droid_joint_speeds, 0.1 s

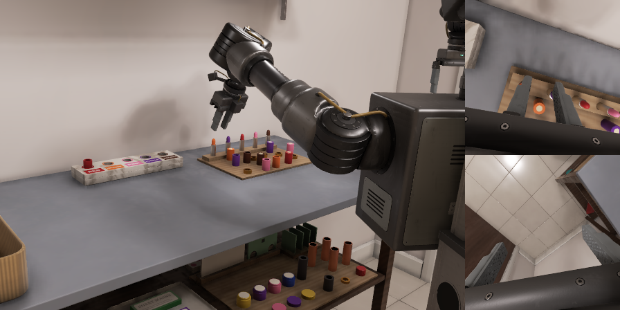R joints 141 16 -141 69 -84 55 122, 572 -311 263, 0 0 -100, 0 100 0, 110. L joints 116 27 -120 65 -76 6 -20, 703 390 112, 33 24 -91, 57 -82 -1, 32. Torso joints 549. Base. Camera -761 623 460, 94 -18 -29, -17 -98 5

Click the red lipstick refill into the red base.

[0.00, 0.00, 0.00, 0.00, 0.00, 0.00, 0.00, 0.00, -0.14, -0.48, 0.05, -0.46, 0.00, 0.11, 0.03, 0.71, 0.000, 0.000, 0.000, 0.00]
